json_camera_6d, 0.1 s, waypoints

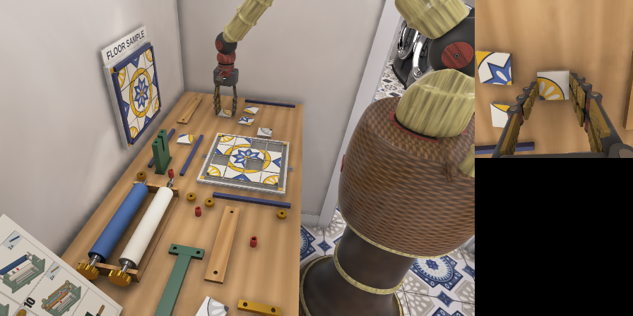R -49 -207 1266, -3 79 61, -97 -17 18, 54. Base. Camera 646, 3 -79 -62
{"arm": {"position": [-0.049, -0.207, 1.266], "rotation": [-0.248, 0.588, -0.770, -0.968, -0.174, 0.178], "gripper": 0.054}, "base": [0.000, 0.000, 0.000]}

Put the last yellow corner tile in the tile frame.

{"arm": {"position": [-0.049, -0.213, 1.260], "rotation": [-0.240, 0.594, -0.768, -0.970, -0.169, 0.172], "gripper": 0.045}, "base": [0.000, 0.000, 0.000]}
